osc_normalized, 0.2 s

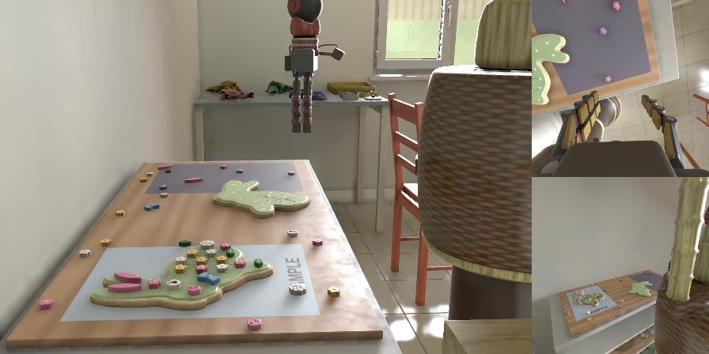R 494 -210 137, -1 0 -100, 14 -99 0, 85. Base. Camera 118 1092 353, 33 -91 -25, -94 -34 -1

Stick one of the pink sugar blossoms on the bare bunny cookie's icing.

[0.067, 0.125, -0.198, 0.001, 0.006, 0.060, 0.31, 0.000, 0.000, 0.000]
